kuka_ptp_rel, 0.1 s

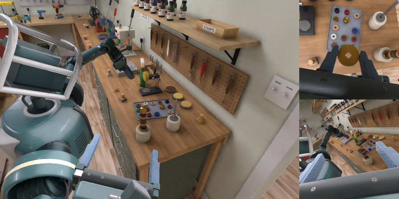R joints 26 65 46 117 -38 82 6, 259 -298 489, 34 94 -7, 90 -35 -26, 110. L joints 18 87 17 124 -88 91 26, 395 376 290, 54 -8 -84, -15 -99 0, 45. Torso joints 420. Base. Camera 235 -525 778, 24 77 -59, 96 -27 3

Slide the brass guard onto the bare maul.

R: PTP_REL {A1 0.06, A2 0.12, A3 -0.05, A4 -0.03, A5 0.06, A6 -0.07, A7 0.02}
L: PTP_REL {A1 -0.83, A2 1.40, A3 -0.19, A4 -0.30, A5 0.90, A6 -1.69, A7 -0.73}
L: GRIP(39.1)
